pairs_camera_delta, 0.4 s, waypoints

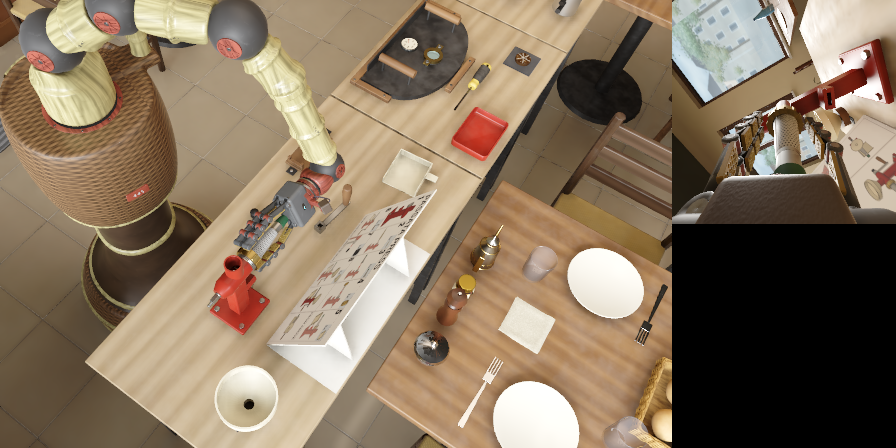R -176 61 1283, -56 71 -43, 30 66 69, 67. Base. Camera 1328, 5 -49 -87

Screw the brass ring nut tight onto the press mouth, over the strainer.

position x=+1 y=+0 z=+0 rotation rx=+28.4 ry=-36.3 rz=+22.0 | base forward=+0 left=+0 turn_left=+0.0
